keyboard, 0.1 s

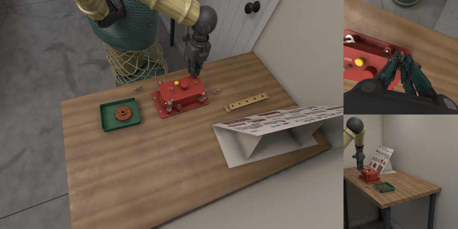R 120 564 523, 1 100 0, 92 -1 38, 12. Base. Camera 672, 3 88 46, 100 -4 0

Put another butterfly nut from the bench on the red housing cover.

> z22
